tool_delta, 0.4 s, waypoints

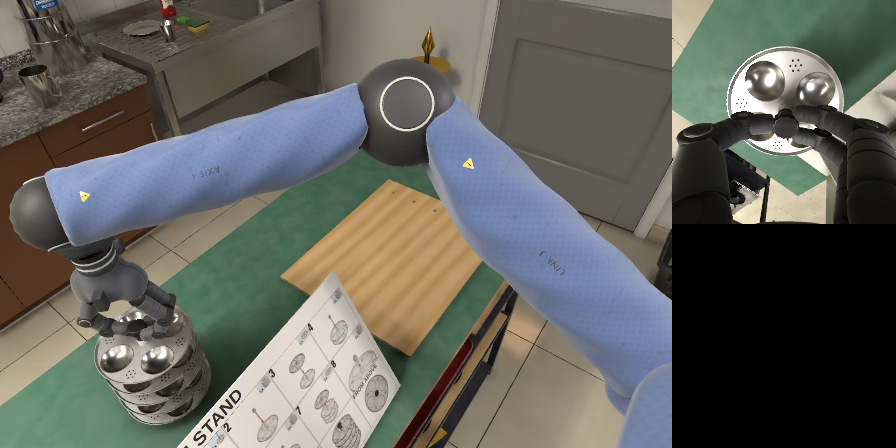R -379 683 478, 1 100 0, 100 -1 8, 19, tips 0 -22 158, 15 19 160, -15 20 160. Base. Camera 894, -3 68 74, 100 4 0

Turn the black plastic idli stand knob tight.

R502500499500500598485t500513493i500489495m500488495 B500500500
